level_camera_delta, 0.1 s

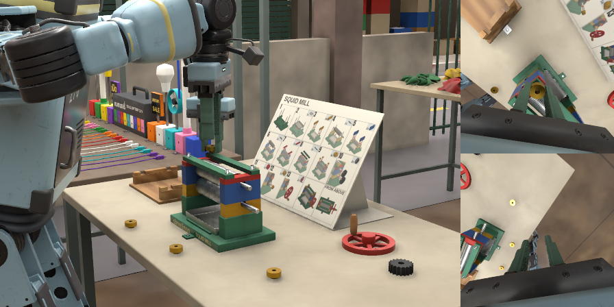R -38 229 1164, -1 100 0, -25 0 -97, 30. L -53 361 1621, 0 100 0, 91 0 -41, 27. Base. Camera 544, 0 23 97, 100 2 0

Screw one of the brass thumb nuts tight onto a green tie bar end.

R500500500 L501500502500552501473 B500500500
